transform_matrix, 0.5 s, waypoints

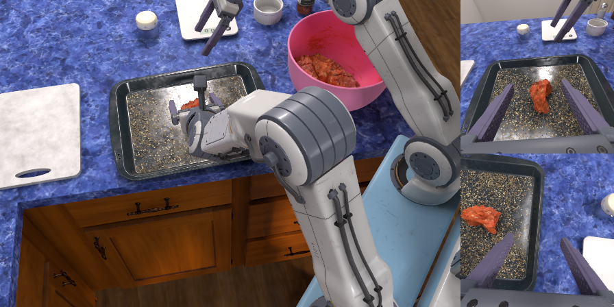R 892 -243 136, 34 37 -87, 74 -67 0, 80. L 780 -57 148, 64 -56 -53, -66 -75 0, 80. Camera 348 422 905, 31 -45 -83, -82 -57 0
right matrix: 0.582 0.739 0.340 0.892 0.641 -0.674 0.367 -0.243 0.500 0.004 -0.866 0.136; gripper: 0.080
left matrix: 0.401 -0.658 0.637 0.780 -0.352 -0.753 -0.556 -0.057 0.846 -0.001 -0.534 0.148; gripper: 0.080

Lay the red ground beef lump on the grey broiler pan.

right matrix: 0.583 0.739 0.338 0.891 0.642 -0.673 0.367 -0.245 0.499 0.003 -0.867 0.160
left matrix: 0.401 -0.659 0.637 0.780 -0.352 -0.752 -0.557 -0.057 0.846 -0.001 -0.534 0.148
